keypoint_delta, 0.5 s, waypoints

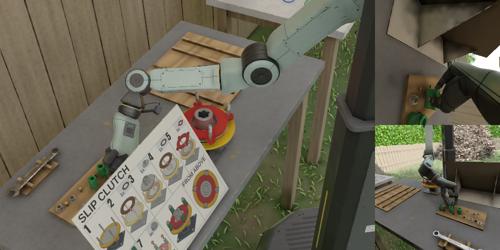R -292 1100 987, -60 79 -13, 21 0 -98, 8, tips 20 37 148, 21 75 150, 8 52 79, -13 49 71. Base. Camera 1149, -4 69 72, 100 6 0

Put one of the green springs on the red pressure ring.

R526434516502501497498501512t501513496i502487496m500501497r500503496 B500500500
